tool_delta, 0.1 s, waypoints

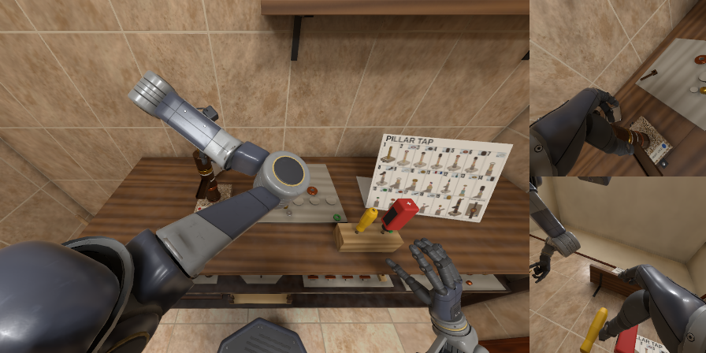R 332 435 172, -46 -7 89, -5 -99 -11, 96, tips 15 -12 123, 21 106 124, 4 106 125, -13 107 122, -28 104 102. L -170 337 465, 1 100 -2, -28 -1 -96, 61, tips 15 -1 126, 20 -95 126, 5 -58 110, -10 -40 66, -21 -39 60. Base. Head 18 44. Camera 610, 0 70 72, 100 0 0

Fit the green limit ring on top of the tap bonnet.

R500500500501500500500t500500500i500500500r500500500 L500500500500500499510t500512497i495490497m501515469r500500500l500500499 B500500500 E497501
